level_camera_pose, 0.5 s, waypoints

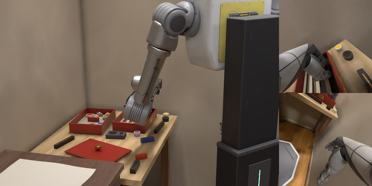R 455 753 1794, 11 99 -8, -76 13 63, 104, tips 9 -10 133, 25 112 135, 7 113 135, -11 113 131. L 35 688 1910, 1 100 3, -23 3 -97, 13, tips 15 -26 134, 17 -63 135, 7 -48 68, -11 -47 60. Base. Camera 1519, -1 29 96, 100 2 0
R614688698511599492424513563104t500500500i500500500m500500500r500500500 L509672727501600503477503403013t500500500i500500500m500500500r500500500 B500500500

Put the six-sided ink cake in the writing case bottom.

L509672727501600503477503403015t500501500i500499500
